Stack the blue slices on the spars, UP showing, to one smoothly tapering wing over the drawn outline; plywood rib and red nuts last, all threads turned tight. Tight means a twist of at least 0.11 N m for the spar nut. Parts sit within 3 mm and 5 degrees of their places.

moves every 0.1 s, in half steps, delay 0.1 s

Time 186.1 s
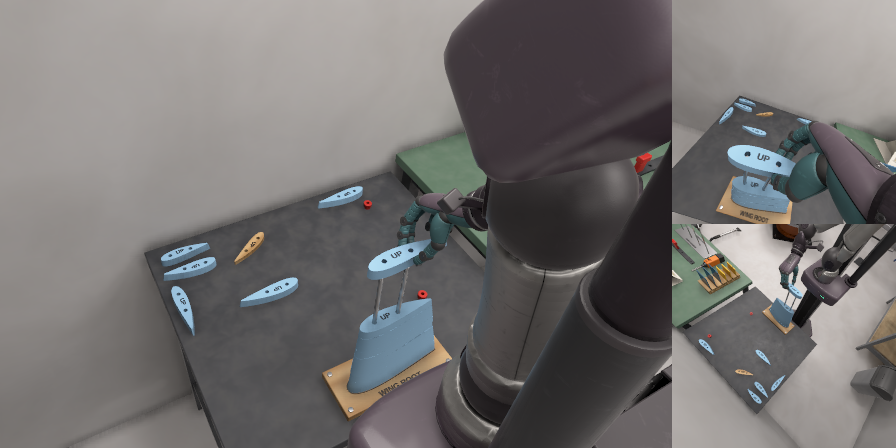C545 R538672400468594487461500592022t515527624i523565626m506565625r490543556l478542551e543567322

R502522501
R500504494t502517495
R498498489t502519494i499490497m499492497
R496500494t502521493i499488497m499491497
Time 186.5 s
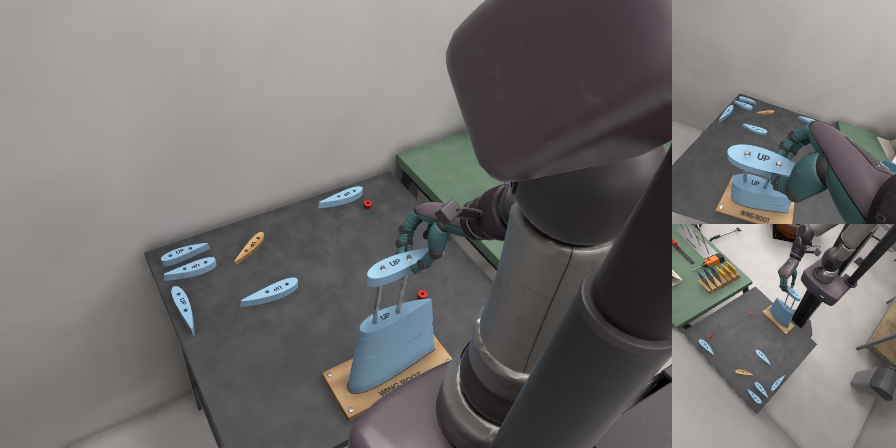C545 R538674400468594487462500592022t515528624i524565626m506565625r490543556l478542551e545566324

R497500503t502515495i499491497m500494497
R505500504t503517495i499490497m500492497
R511500498t503520494i498489497m500491497
R509504497t502516496i499492498m500494498
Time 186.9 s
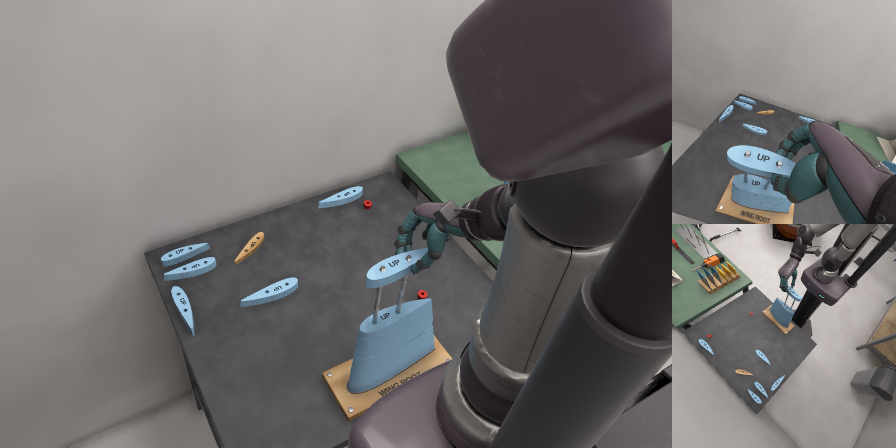C545 R538674400468594487462500592022t515527624i524565626m506564625r490543556l478542551e546566324

R501508498
Rt501517495i498489497m499492497
Rt502519494i498488496m499491496
hold
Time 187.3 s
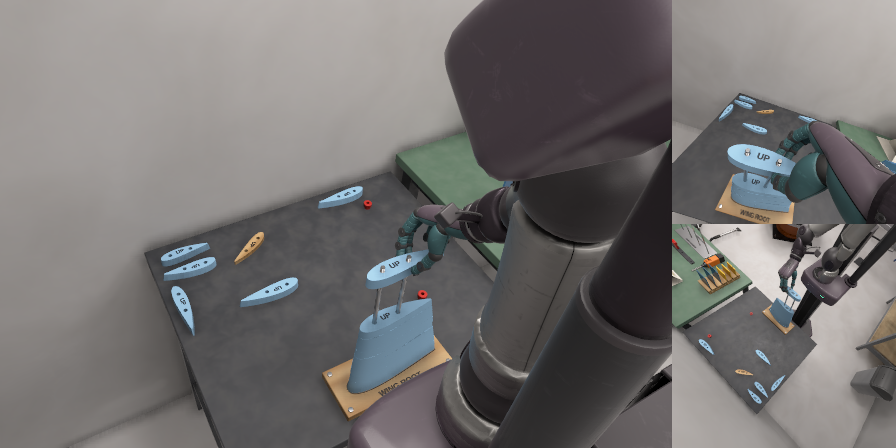C545 R538675400468594487462500592022t515528624i524565626m506565625r490543556l478542551e547566325

R500500500t502515496i499490497m500493498
Rm500494498
hold
R502514501t501515496m499492497
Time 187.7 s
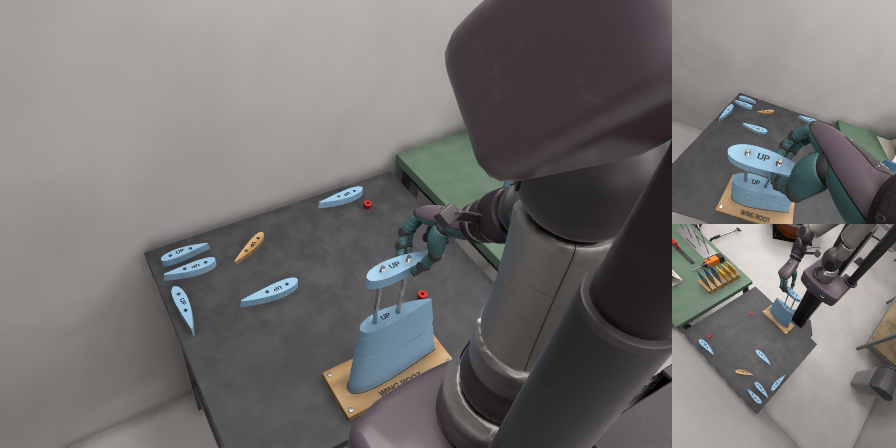C545 R538676400468594487462500592022t515528624i524565626m506565625r490543556l478542551e547566325

R502538501
R502566501
R502586501
R502598501t501516495
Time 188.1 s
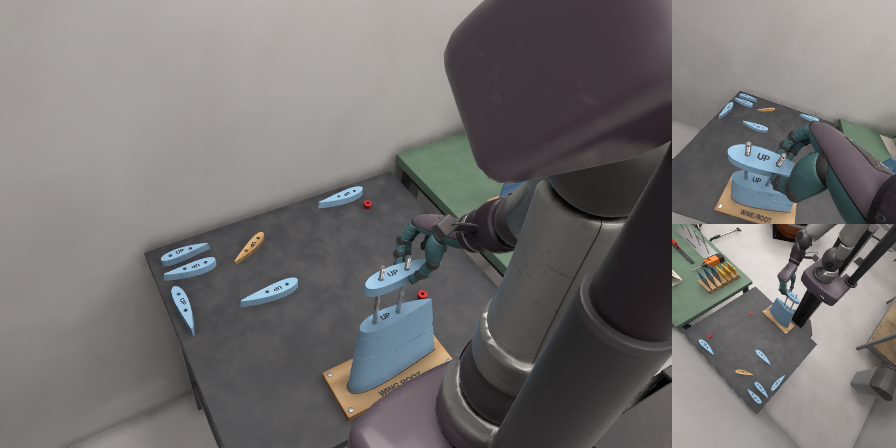C545 R538684400468594487461500592022t515527624i524565626m506564625r490543556l478542551e558564335

R501604498t502518494i499489496m500491496
R501598498t502521493i498488496
R501580496t502522493m500490496
R501558496
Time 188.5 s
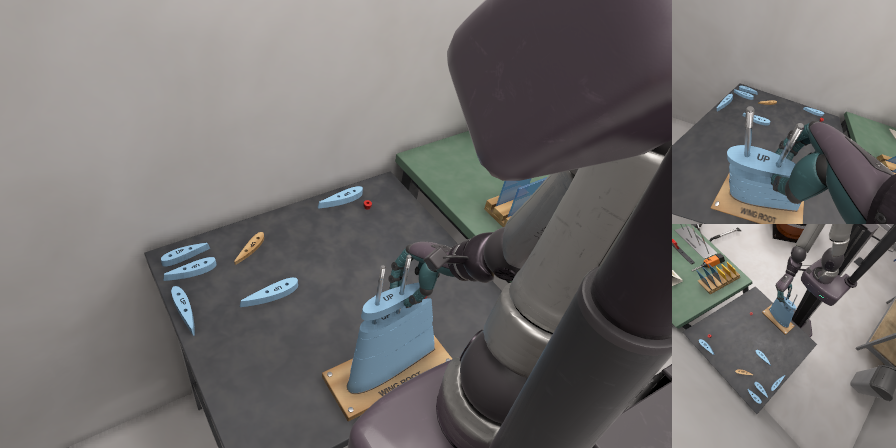C545 R538702400468594486462500592022t515527624i523564625m506564625r490543556l478542551e579570358

R501536496
R501520498t502515496i499492498m500494498
hold
hold
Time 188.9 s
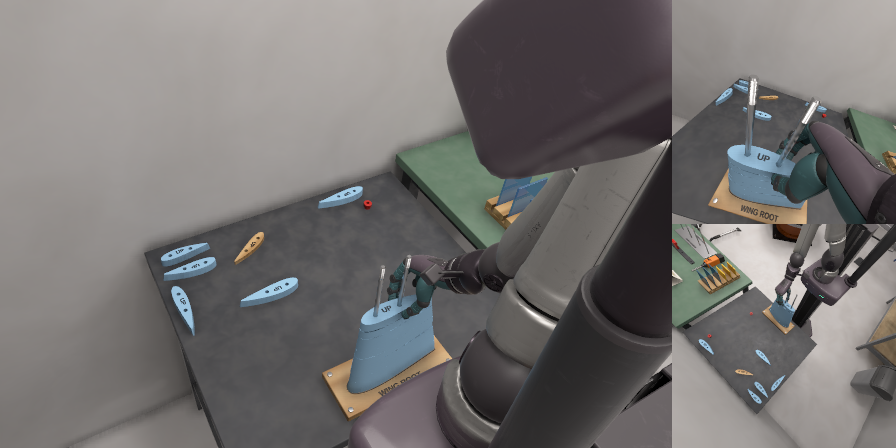C545 R538706400468594487461500592022t515527624i523565626m506564625r490543556l478542551e583574365

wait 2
Rt501508499i500496499m500496499
Rt499500500i500499500m500499500
Rt500498500i500502500m500502500
R501498498t500496500i500504500m500504500
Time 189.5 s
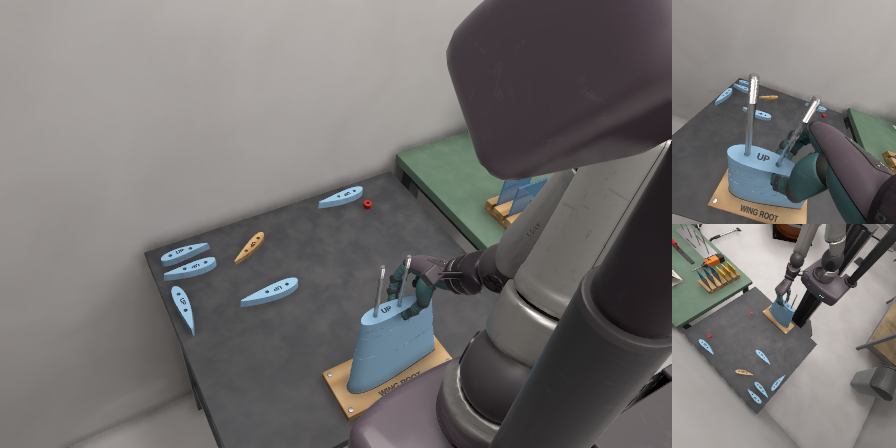C545 R538706400468594487462500592024t515526624i524565626m507565626r490543556l478542551e583574365

Rt500490499i500512499m500512499r500499502l500499501
Rt500490500m500512500r500496503l501497503
Rt500495500i500507500m500508500r500499505l500499504
Rm500502500r500499504l500499503
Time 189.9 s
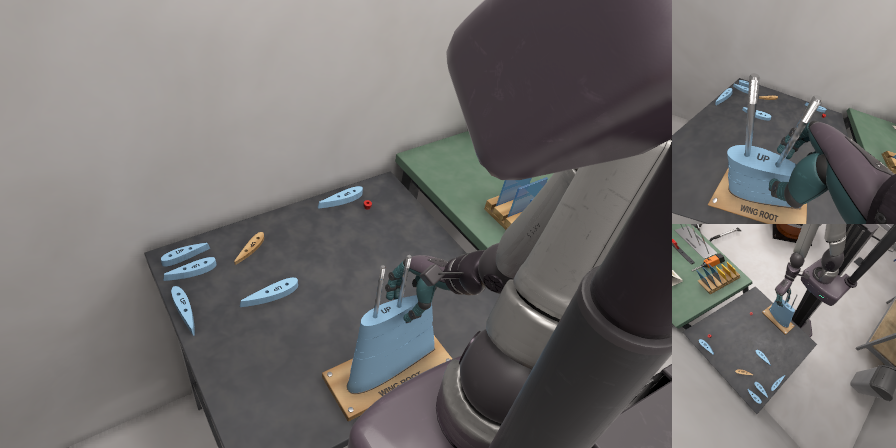C545 R538706400468594487462500592045t515516624i524576625m507576625r490541558l478540553e583574365

R505488504r500501505l500500506
R515470513r500499505
R518448527r500499504
R516426546r500500502
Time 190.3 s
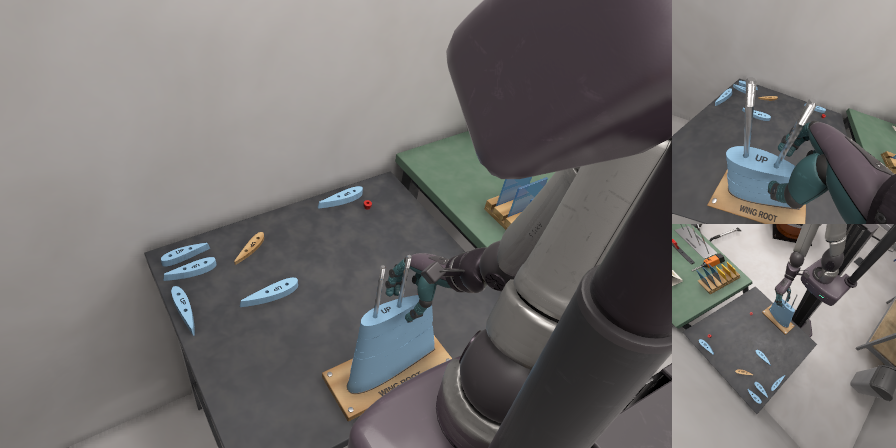C545 R539703401468594487461500592045t515517624i524577626m507577625r490540564l478539559e581571359

R499412567r500500501
R476406591
R447412607
R425424616
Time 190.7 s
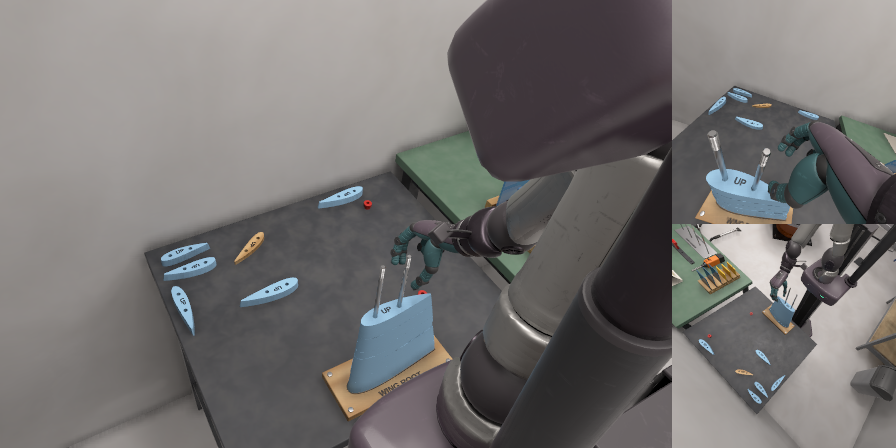C545 R537687416469594487461500592045t515517624i524577626m507577625r490540566l478540559e570566349

R405446618499500502500
R392474615499498502500
R383510604499496502500
R383548591502494501500
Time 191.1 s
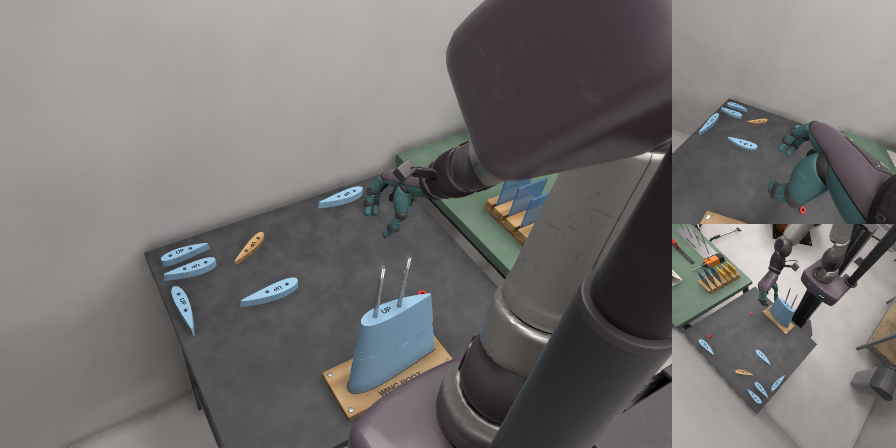C545 R520681435469594486460501591045t515517624i524577626m507577625r490540566l478540559e570569361

R391586573502494501500
R404616552
R421638535
R438650521
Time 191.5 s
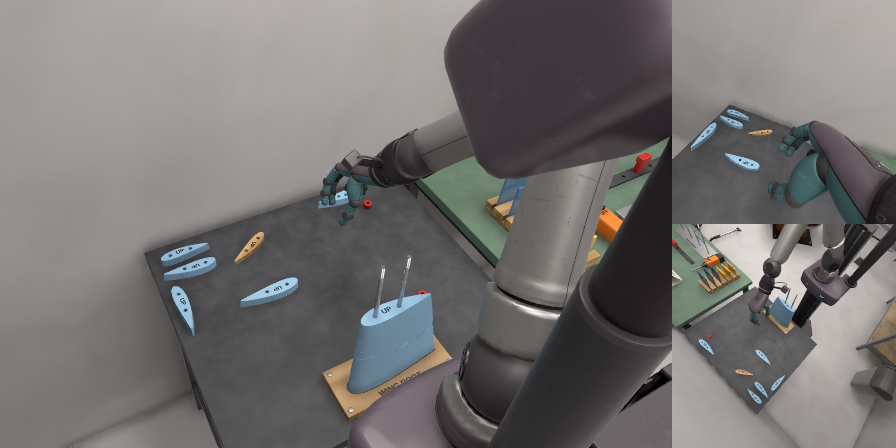C545 R504695445469594485457500590045t515517624i524577626m507577625r490540566l478540559e573584388

R449654514
R456658511
R456660511
R454660512
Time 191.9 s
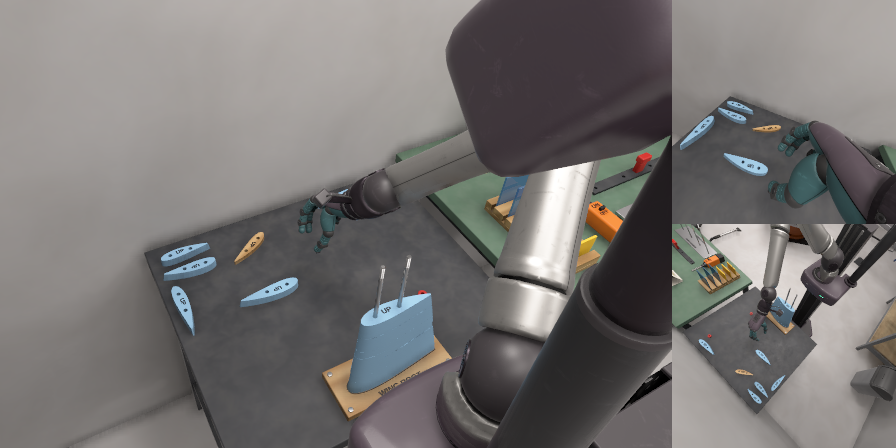C545 R495721448469594485457500590045t515517624i524577626m507577625r490540566l478540559e585616410

R454652512
R456634513500500500500e475654542
R464610513e474620527
R471582511e475590517
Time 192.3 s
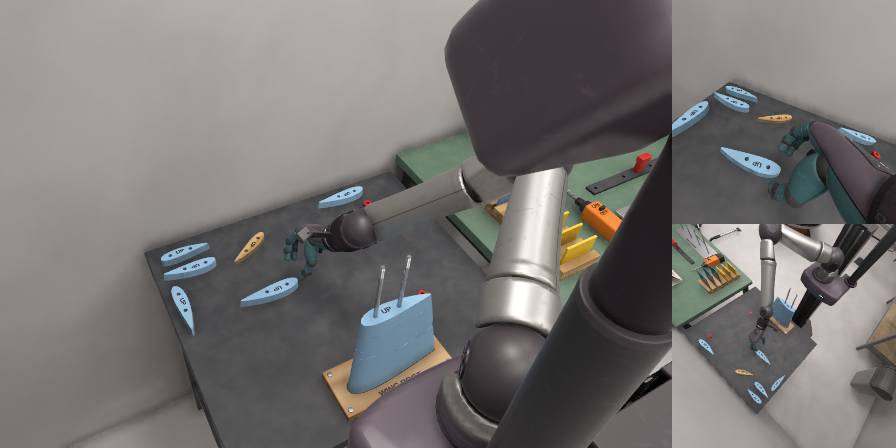C545 R487745452469594485457500590045t515517624i524577626m507577625r490540566l478540559e581642419

R480552508e482558509
R489526502
hold
hold
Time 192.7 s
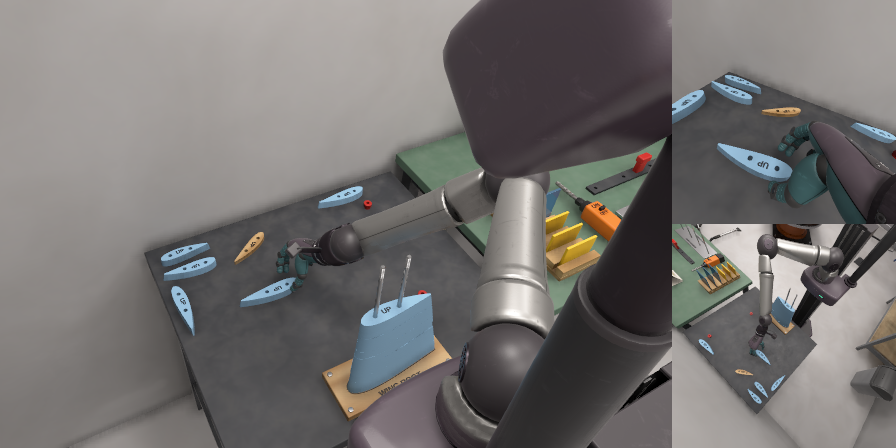C545 R483754453469594485457500590045t515517624i524577626m507577625r490540566l478540559e579649420

hold
hold
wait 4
R500518500t500503500i500498500m500499500
R499534502t501510499i499495499m499495499r500500499l501500499
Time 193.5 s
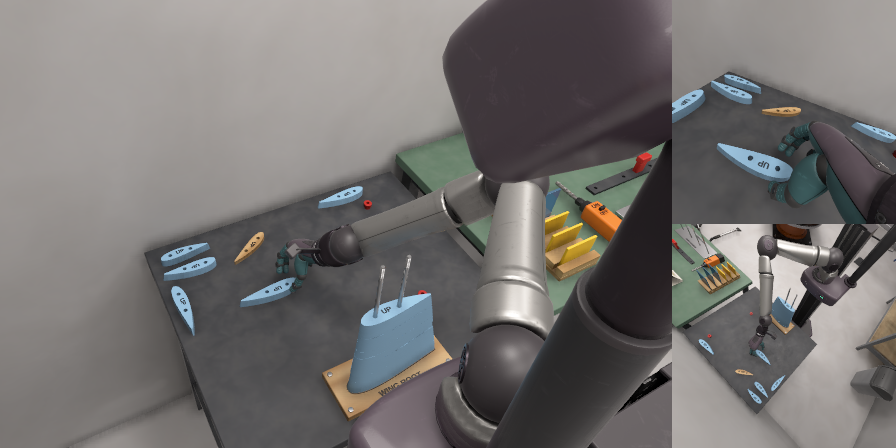C545 R483754453469594485457500590044t515517624i524576626m507577625r490540566l478540559e579650420

R499538502t500504500i500498500m500498500r499500500l501500500
R499524502t501512498i499494499m500494499r500500498l501500498
R502510501t500497500i500501500m500500501r500500501l500500501
Ri500501500
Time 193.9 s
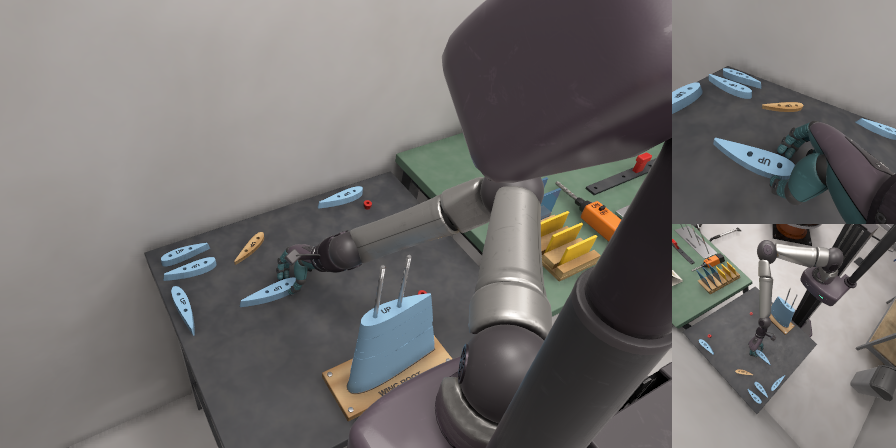C545 R483760454469594485457500590032t516525623i523572625m506572625r490540565l479539559e578654420

Rt499493501
Rm500501500
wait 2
Rt500512500i500489500m500488500
hold
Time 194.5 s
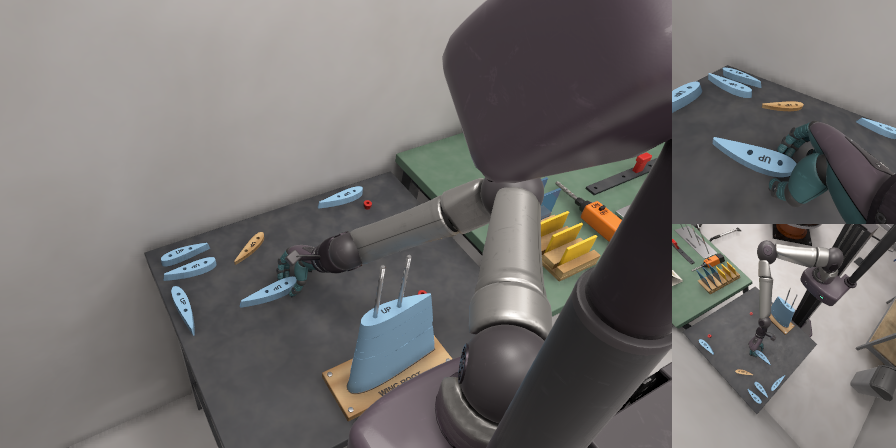C545 R483760454469594485457500590039t515520624i523574625m506574625r490540566l479540560e578655420

Rt500512500i500488500m500488500
Rt501504498i500500499m500499498
Rt501513496i499497498m500497497r500500497l500500498
Rt502522492i499493497m499493495
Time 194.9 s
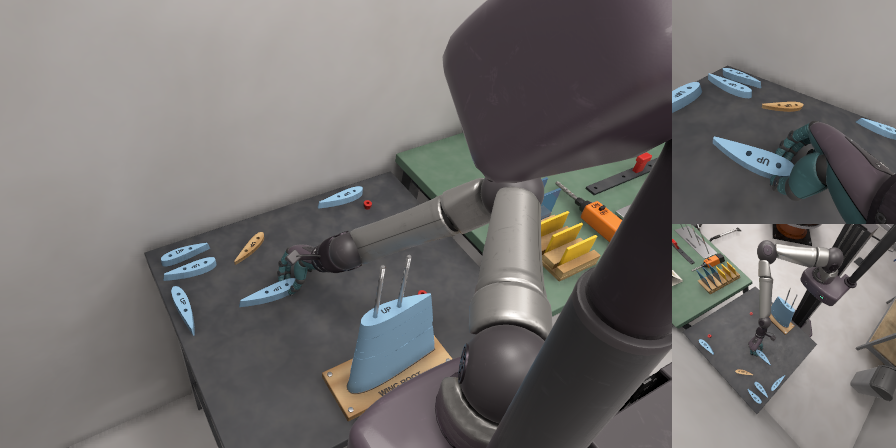C545 R483760454469594485457500590025t515526624i524567625m506566625r490540566l479540559e578655420

R501486498i499491497m499491496r500500497l501500497
R501464498t502521493i499488497m499489496r500500497
R504438493500496500500t502520494r500500497l501501498
R510418482500490500500m500489496r500500497l501500498
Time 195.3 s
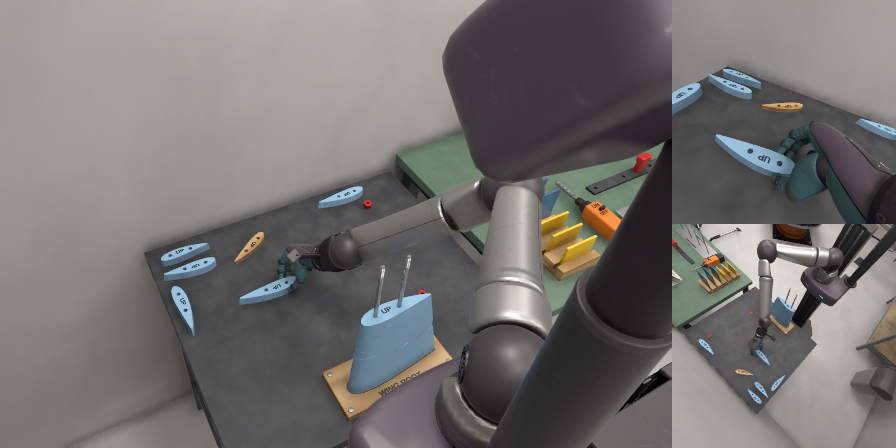C545 R483757454469594485457500590023t515529624i524567625m506566625r490540562l479540557e578650420

R513404473500472500500r500500497l500500498
R517394470500450500500
R517390470500432500500r500501497l500500498
R516388472500420500500
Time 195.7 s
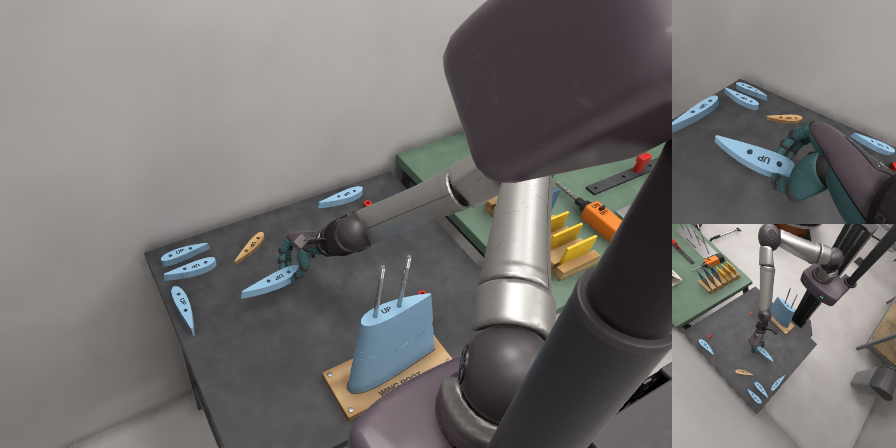C545 R486739449473594479437500578023t515528624i524567625m506566625r490540559l479540554e575627417

R514390471500416500500l500501498
R517392470498414499500e434402463
R520396467498416499500r499501499e449426468
R520398465498416499500e463444473
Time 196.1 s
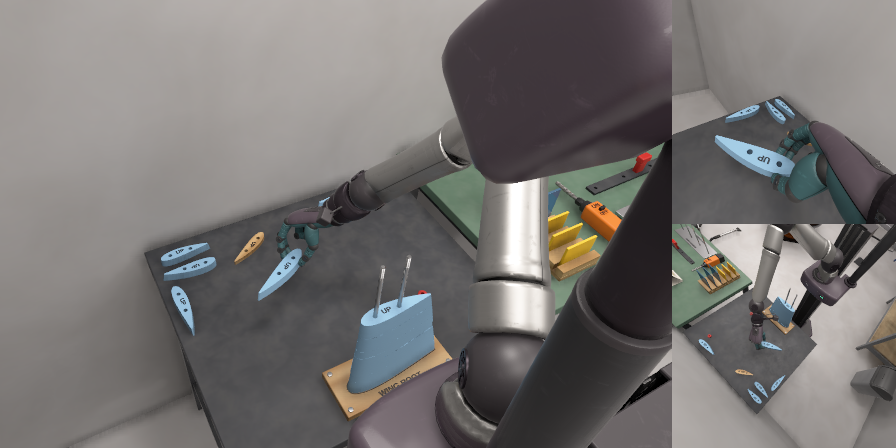C545 R489721444486594469408499540023t515528624i524567625m506566625r490541557l478541552e564608410

R522400461498414499500r499501499l500501499
R522400459498414499500
R525402458499414497500
R528404455499414497500t501521493i498489497r500501499
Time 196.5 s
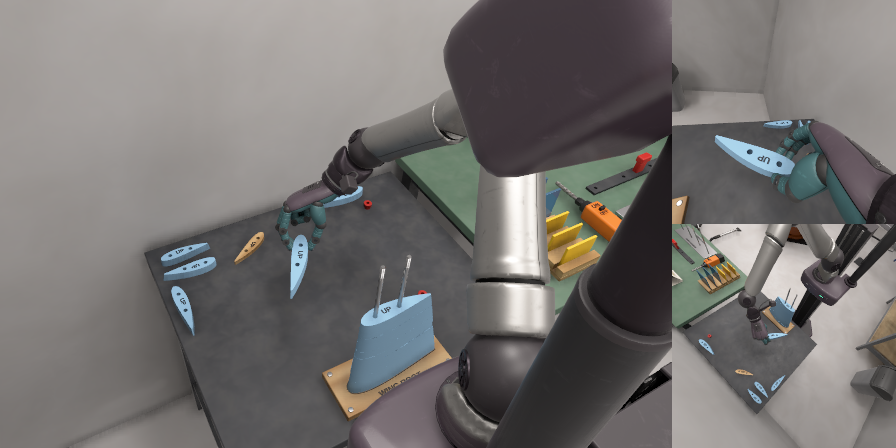C545 R493704437502594466400500492023t515528624i524567625m506566625r490542556l478542551e560601406

R527406450498414499500
R530406449498414499500
R531408445498414499500
R532410441500414500500
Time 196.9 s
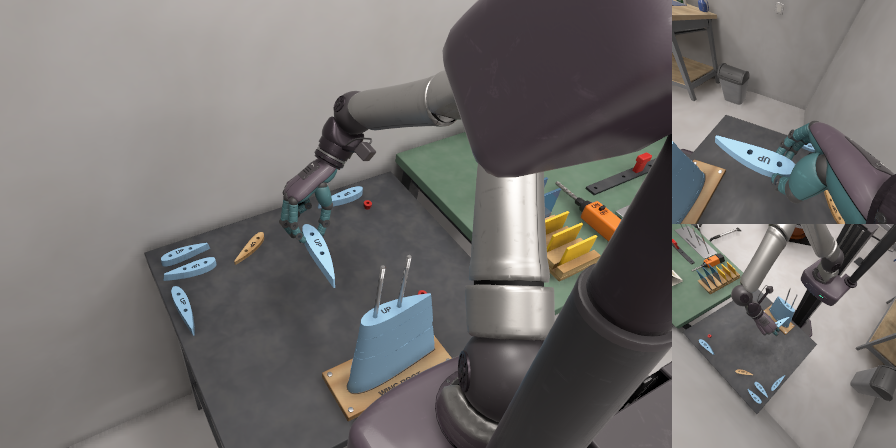C545 R498689429518594472416500446023t515528624i523567625m506566625r490543556l478542551e557596403

R536414438498414499500
R537418434498414499500
R538422431499414497500
R541426427499416497500
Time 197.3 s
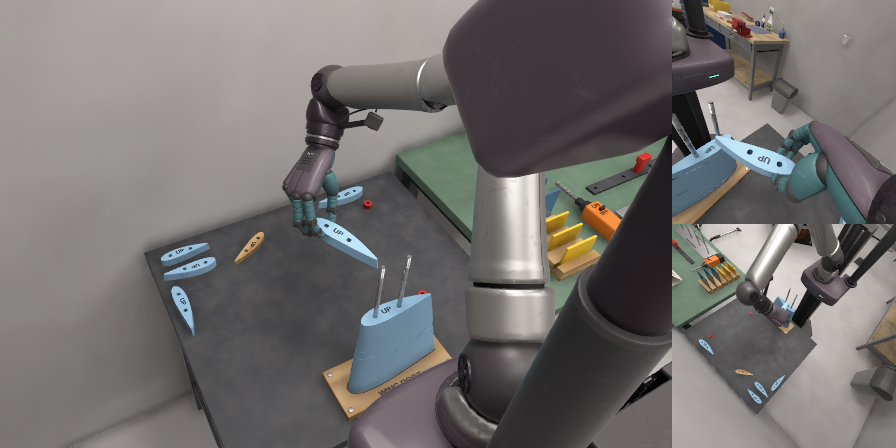C545 R504677420528594482446500416023t515528624i523567625m506566625r490543556l478542551e555590397

R545432422499416497500
R546438419498414499500
R550446413498414499500
R552456408498414499500
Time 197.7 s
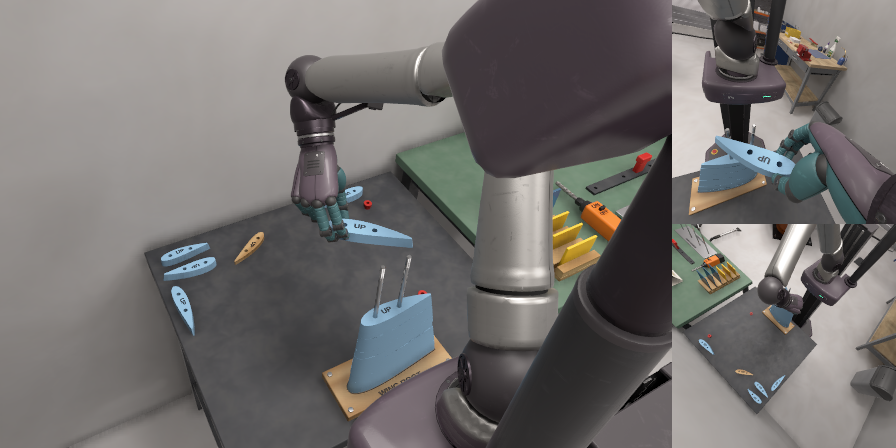C545 R511666408534594498492500400023t515528624i523567625m506566625r490543556l478542551e555581386

R555472405501422498500
R555492405501434498500
R550508415500454500500
R539516433498472499500
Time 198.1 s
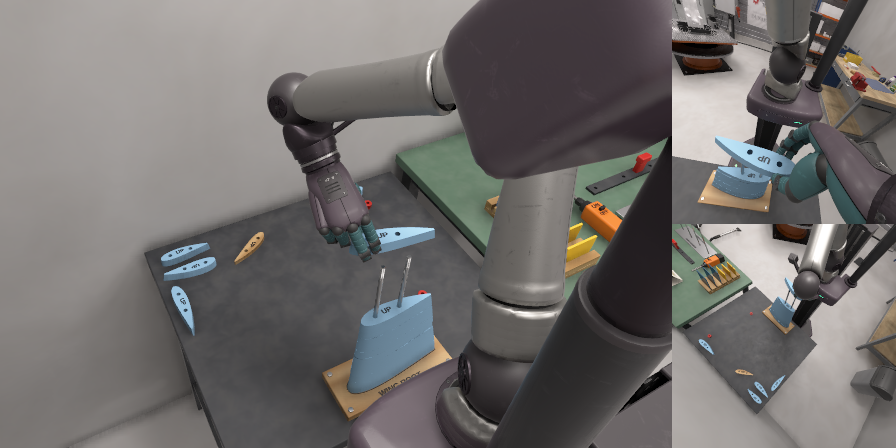C545 R520662393532594513535501406023t515528624i523567625m506566625r490543556l478542551e557572371

R527516456498486499500
R515510475
Rm500491497r500501500
hold
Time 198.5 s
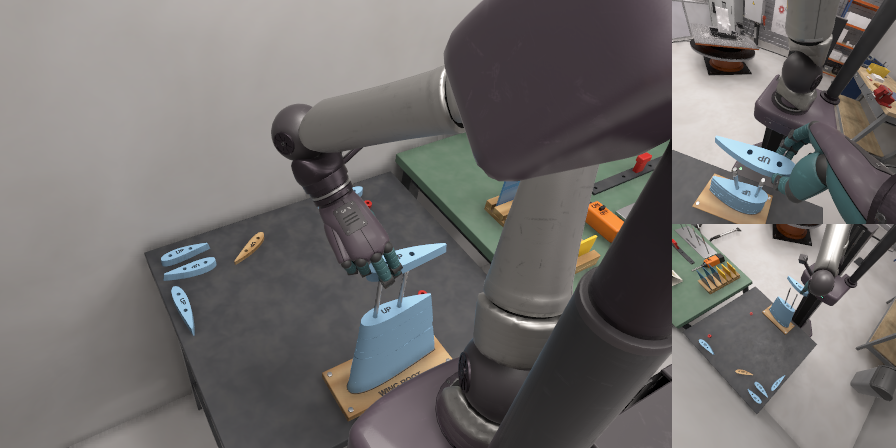C545 R524664386531594515543500410023t515528624i523567625m506566625r490543556l478542551e558571367

hold
hold
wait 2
R504502518
R507506536500498500500
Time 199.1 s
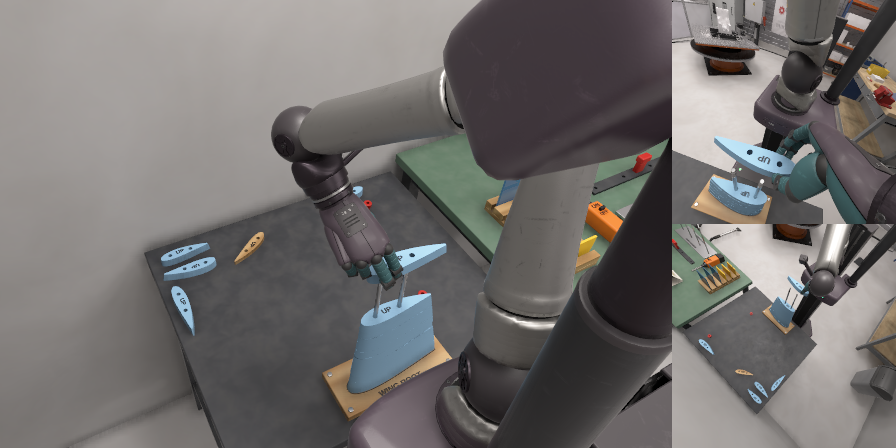C545 R524664386531594515543500410023t514528624i523567625m507566625r490543556l478542551e558571368

R507508540500496500500
R505510529
R504510514
R503510505
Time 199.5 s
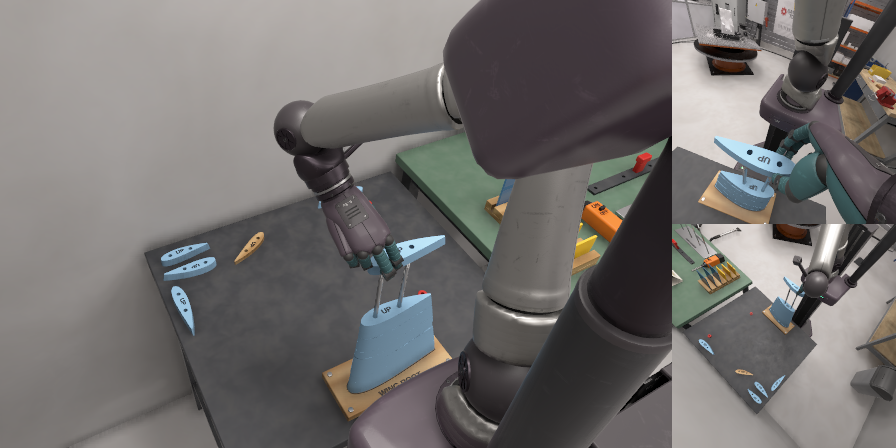C545 R524666392531594515545500411023t514528624i523567625m507566625r490543556l478542551e558573372

R502508501
R503508499
R503510497
R503510497
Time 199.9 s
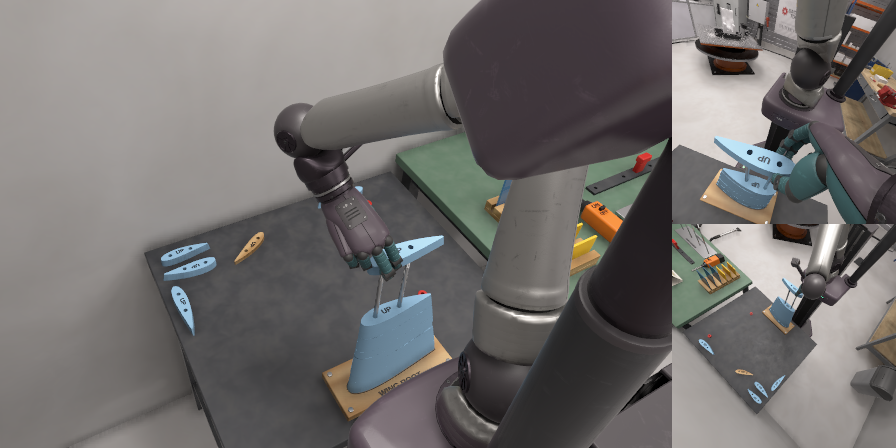C545 R524667393531594515545500411023t514528624i523567625m507566625r490543556l478542551e558573373

R503508499
hold
hold
hold
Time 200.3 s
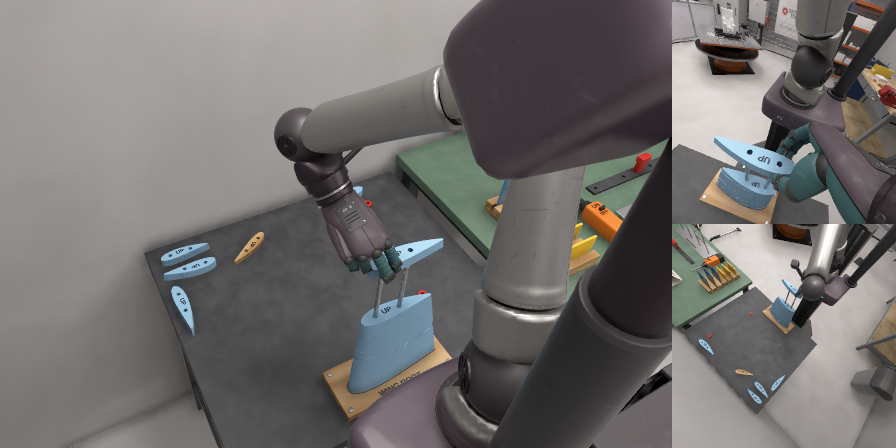C545 R524669393531594515545500411023t514528624i523567625m507566625r490543556l478542551e558574374

hold
Rt503521494m499490497
hold
R503500497
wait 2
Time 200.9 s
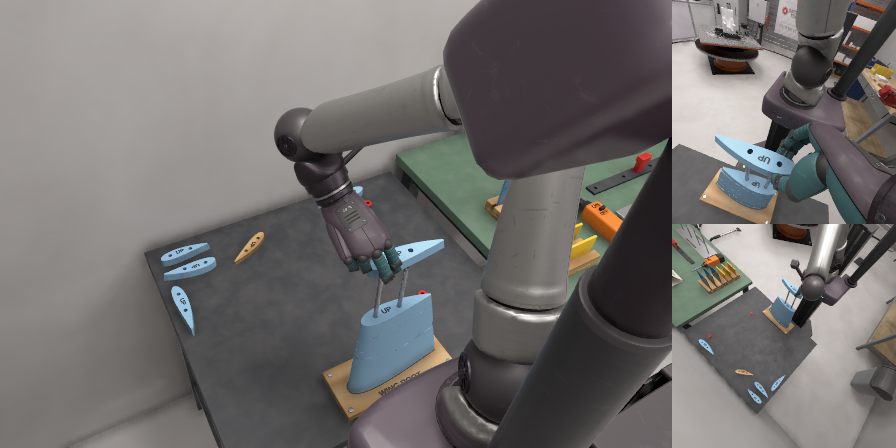C545 R524669393531594515545500411023t515528624i523567625m506566625r490543556l478542551e558574374

hold
R504522501
R504542506
R505540504
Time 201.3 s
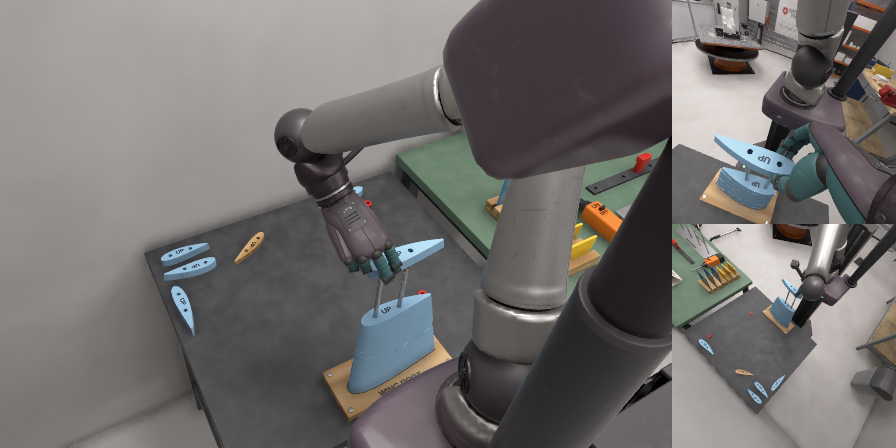C545 R524670393531594515545500411023t515528624i523567625m506566626r490543556l478542551e557575376

R502520501
R501504492
R500502487
R498502493
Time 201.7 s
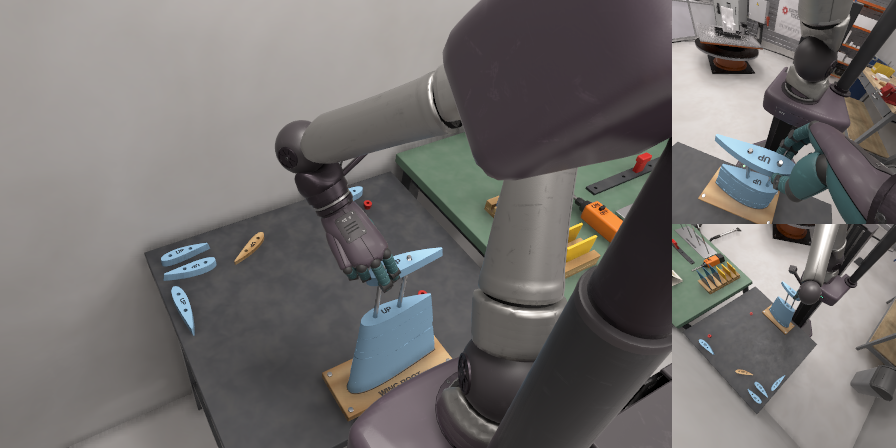C545 R524674392531594515545500411023t515528624i523567625m506566626r490543556l478542551e557575378

R497500503
R506498502
R511500498
R509504497
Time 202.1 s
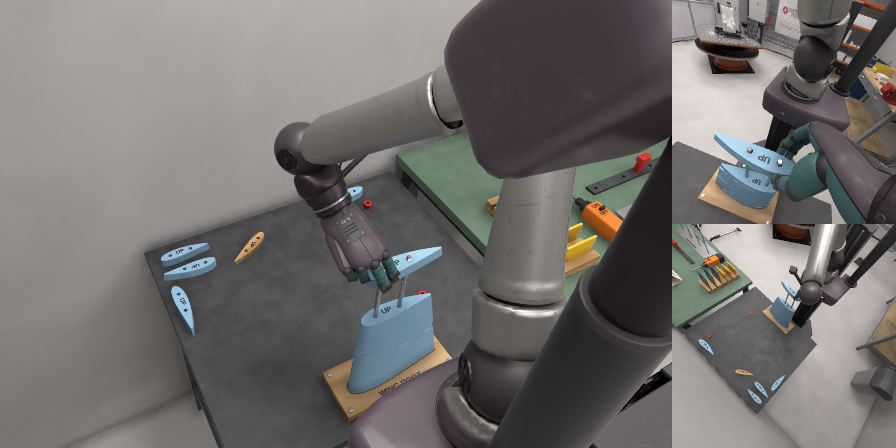C545 R524674393531594515545500411023t515528624i523567625m506566626r490543556l478542551e557575378

R503508499
hold
hold
R501500498
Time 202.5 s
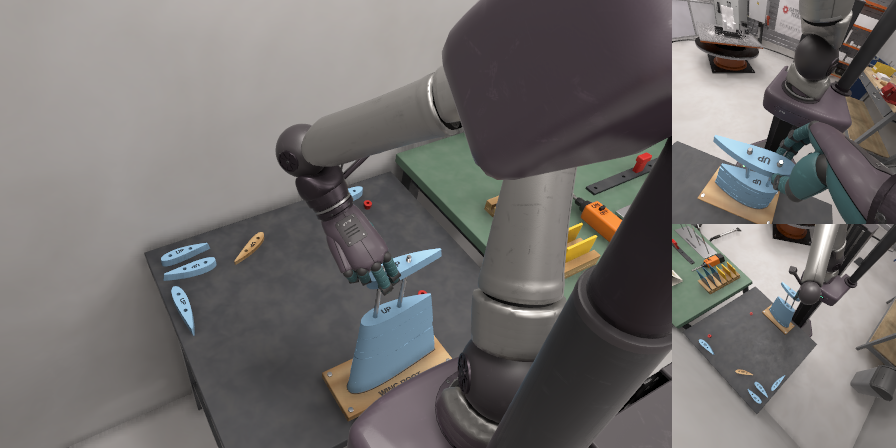C545 R525675393531594515545500411023t515528624i523566625m506566626r490543556l478542551e557576378

hold
hold
R503516499i499490497m500490495
R503546499
R503582499
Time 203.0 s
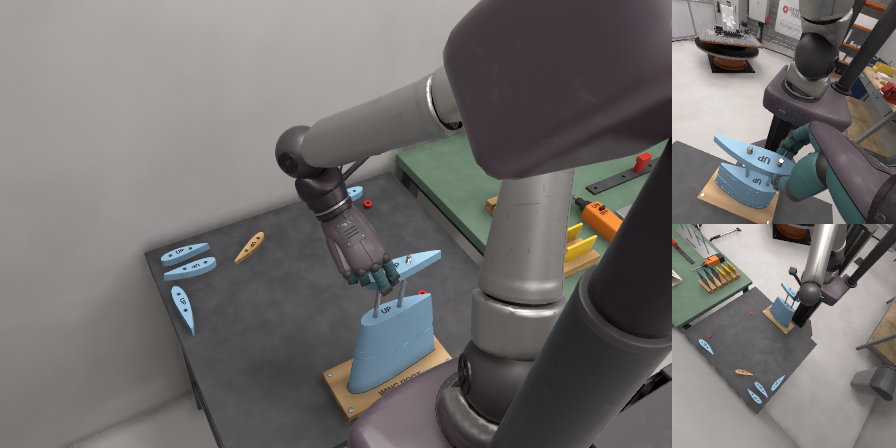C545 R525678393531594515545500411023t515528624i524566625m506566625r490543556l478542551e556577380

R503610499
R503612499
R501592498
R501562496
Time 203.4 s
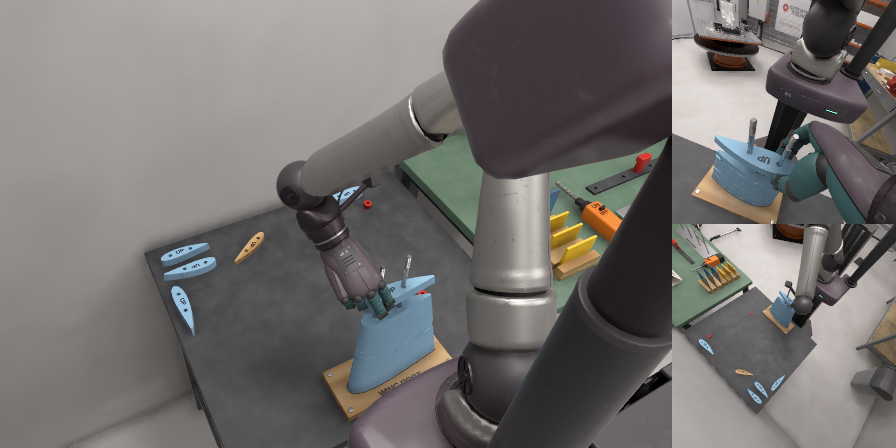C545 R524696393531594515545499411023t515528624i524567625m506566625r490543556l478542551e552586392

R503536497
R503518497
hold
hold
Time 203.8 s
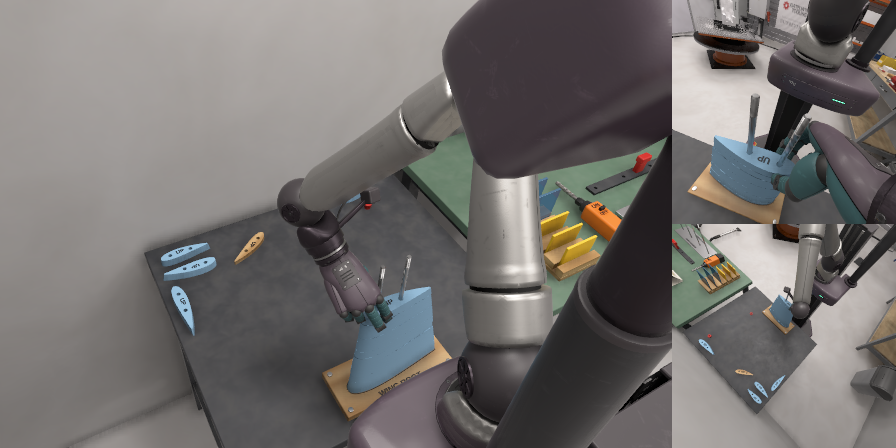C545 R525701392531594515545500411025t515527624i524567625m506566625r490543556l478542551e550589395

hold
Rt501511497i499495499m500495498
Rt500501500i500499500m500499500
Rt500498500i500502500m500502500
Rt500496500i500504500m500504500
Rt500491500i500510500m500510500r500499502l500499501
Rt500491500i500509500r500496504l500500503
Rt500494500i500505500m500506500r500499505l500499503
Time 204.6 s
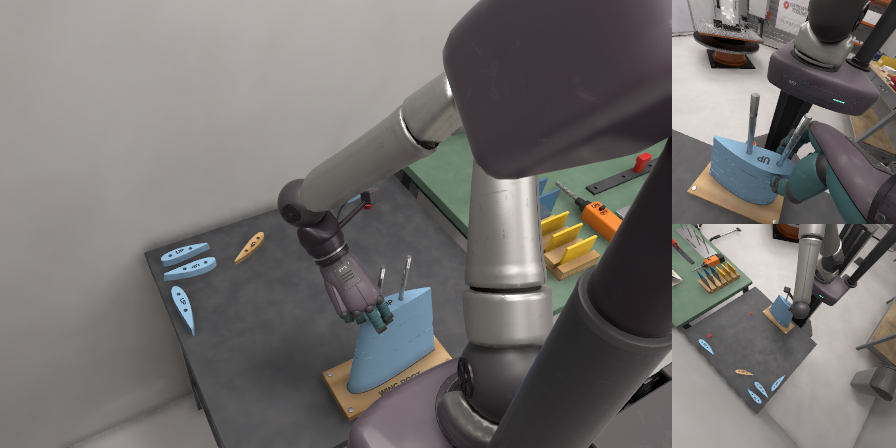C545 R525701392531594515545500411041t515519625i524575625m506575625r490542558l478541552e550589395

Rt500498500m500501500r500499503l501497504
Ri500499500r500501505l501498505
Rt500501500l500500503
R492484499500504500500l500501503
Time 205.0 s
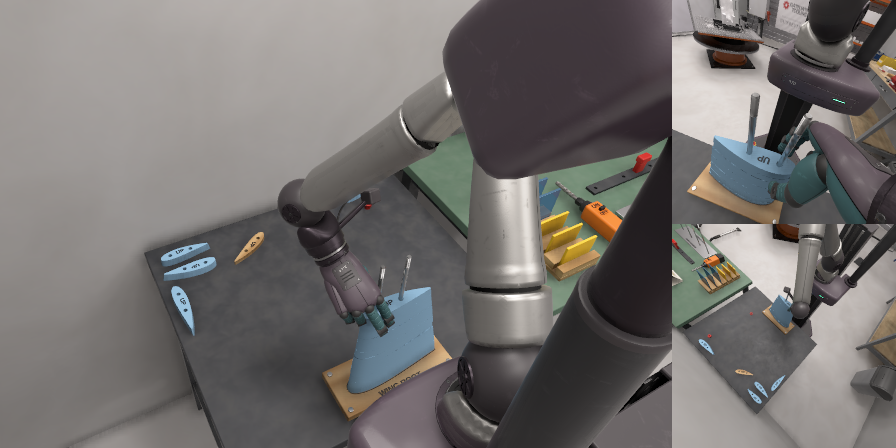C545 R525701392531594515545500411044t515517625i524576625m506576625r490541562l478539557e550589395

R473460499500508500500r500500502l501500502
R454442516500524500500l501500501
R444440547500542500500r500499501l501499501
R450456580500562500500r500499501
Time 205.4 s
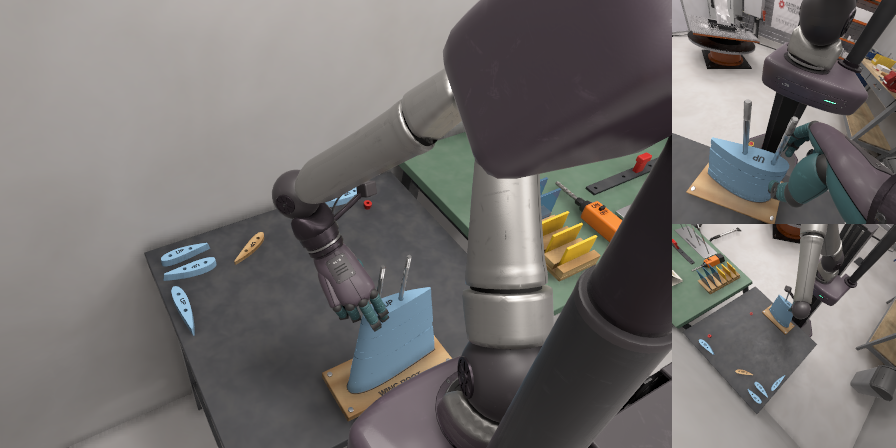C545 R518693395532594512534500406043t515518625i524576625m506576625r490541565l479539559e550587393

R464482602500572500500
R480506609500578500500
R495524610500578500500
R503534609500580500500
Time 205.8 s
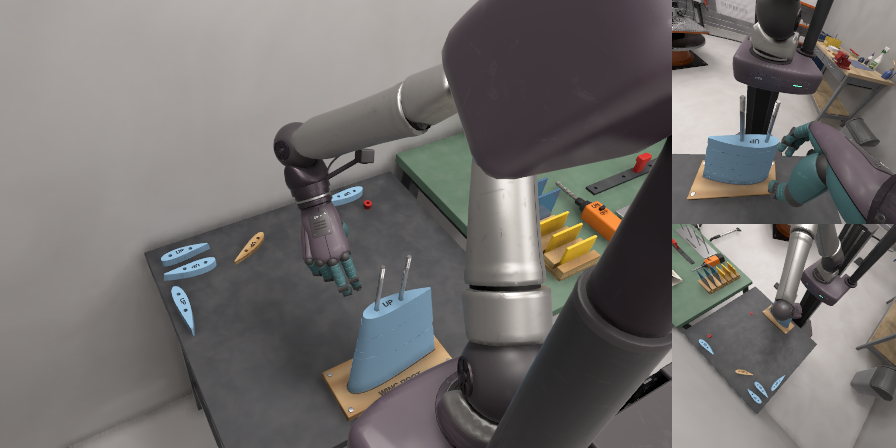C545 R513691409535594499497500400043t515518625i524576625m506576625r490540566l479539560e552594400

R509542606502580501500
R513548606502580501500
R516552603502578501500
R519554599502578501500
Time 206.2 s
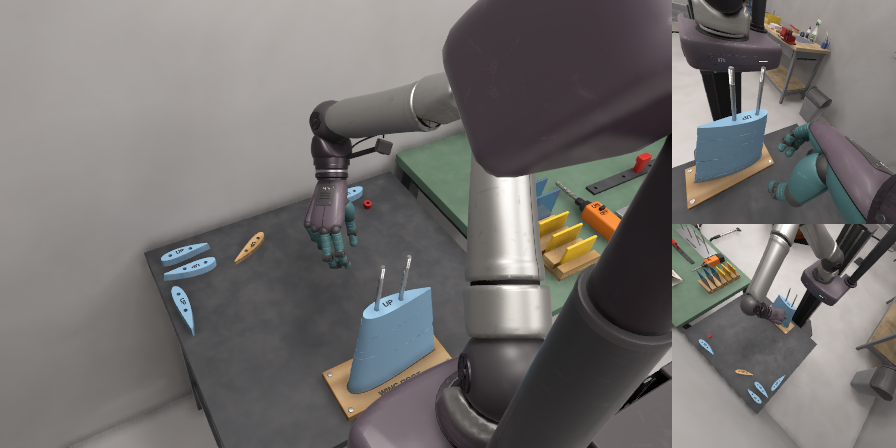C545 R514698427531594483453500412043t515518625i524576625m506576625r490540566l479539560e558604408

R520556597502580501500
R521558596502580501500
R523560594502580501500
R524562592502580501500
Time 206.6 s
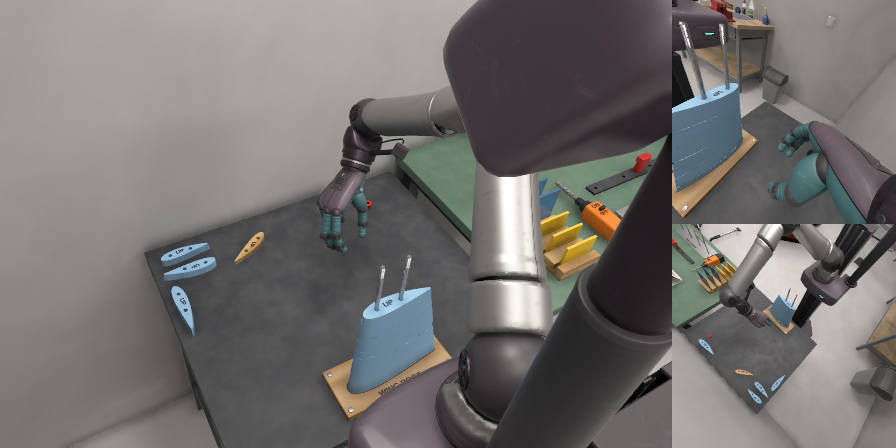C545 R516708443520594471418500442043t515518625i524576625m506576625r490540566l479539560e564614413

R524562591502580501500
R524562591502580501500
R526562591502580501500
R524562591502580501500
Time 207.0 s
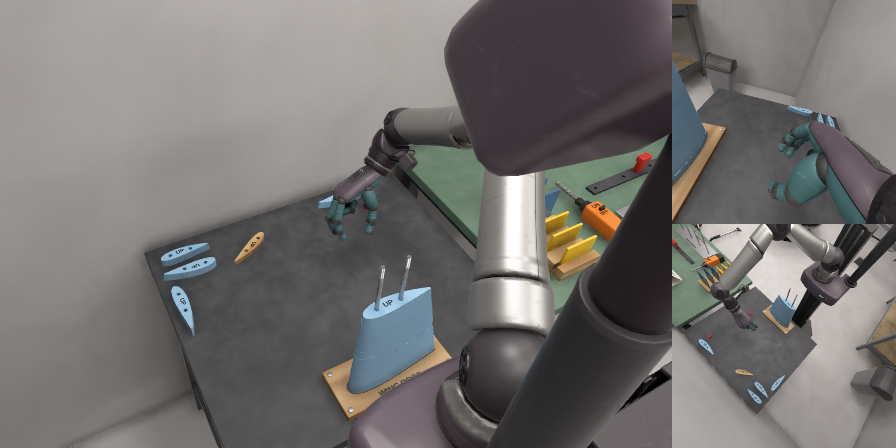C545 R520718459505594466401500485043t515518625i524576625m506576625r490540566l479539560e571623416

R525562589502580501500
R525562589501580498500
R525560589503580499500
R523560588503580499500
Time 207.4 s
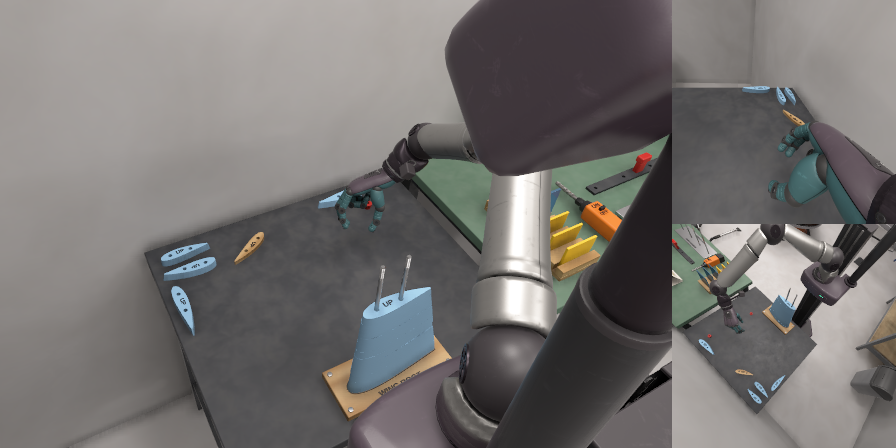C545 R523729474490594466405500531043t515518625i524576625m506576625r490540566l479539560e575630418

R523560588502580501500
R523560588502580501500
R522562592503578499500
R520560591503570499500
